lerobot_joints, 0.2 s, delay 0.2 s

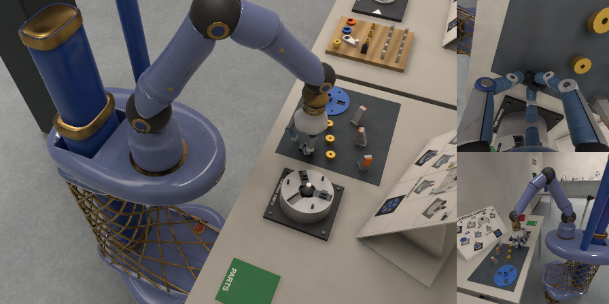R joints -11 26 22 115 -13 42 43, 418 203 888, -1 1 -100, 100 -4 -1, 19, tips 0 -25 146, 14 4 147, -13 5 147. Torso joints 509. Base. Camera 550 -569 1817, -27 56 -78, 91 42 -2
{"j1.pos": -11.0, "j2.pos": 25.9, "j3.pos": 21.8, "j4.pos": 114.8, "j5.pos": -13.2, "j6.pos": 41.8, "j7.pos": 42.8, "grip.pos": 14, "thumb_x.pos": 0.0, "thumb_y.pos": -24.6, "thumb_z.pos": 146.3, "index_x.pos": 13.8, "index_y.pos": 3.9, "index_z.pos": 147.0, "middle_x.pos": -13.3, "middle_y.pos": 4.5, "middle_z.pos": 146.7, "t1.pos": 508.7, "forward.pos": 0.0, "left.pos": 0.0, "turn_left.pos": 0.0}

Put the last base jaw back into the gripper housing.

{"j1.pos": 6.6, "j2.pos": 19.7, "j3.pos": 28.8, "j4.pos": 112.8, "j5.pos": -7.5, "j6.pos": 52.6, "j7.pos": 6.2, "grip.pos": 3, "thumb_x.pos": 0.0, "thumb_y.pos": -24.5, "thumb_z.pos": 146.4, "index_x.pos": 0.3, "index_y.pos": 1.9, "index_z.pos": 141.4, "middle_x.pos": 1.4, "middle_y.pos": 2.2, "middle_z.pos": 139.3, "t1.pos": 508.8, "forward.pos": 0.2, "left.pos": -0.1, "turn_left.pos": 0.0}
